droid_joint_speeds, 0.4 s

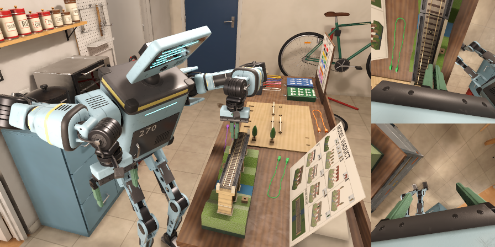R joints 8 122 26 116 119 -81 36, 411 -369 216, 0 0 -100, 0 -100 0, 110. L joints 132 39 -88 113 104 -96 14, 441 154 201, 3 1 -100, -88 -48 -3, 5. Torso joints 409. Base. Camera 1030 -618 788, -66 57 -48, 67 74 -5

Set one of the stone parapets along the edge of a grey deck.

[0.00, 0.00, 0.00, 0.00, 0.00, 0.00, 0.00, 0.00, -0.04, 0.01, -0.02, 0.03, -0.05, 0.03, 0.01, 1.00, 0.000, 0.000, 0.000, 0.000]
